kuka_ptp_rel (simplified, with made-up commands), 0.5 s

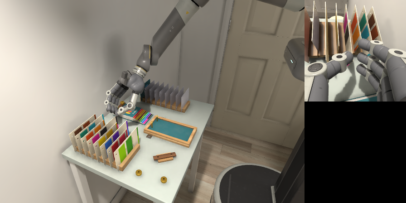R joints -3 68 9 76 64 38 -58, 773 286 126, 30 66 -68, 95 -25 17, 7, tips 0 -16 176, 30 14 178, 0 14 178, -30 14 178. Torso joints 893. Base. Camera 369 869 599, 32 -79 -53, -93 -37 -1

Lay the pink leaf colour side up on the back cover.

PTP_REL {A1 0.00, A2 1.32, A3 0.29, A4 -0.92, A5 0.31, A6 -0.38, A7 -0.47}
GRIP(7.4)
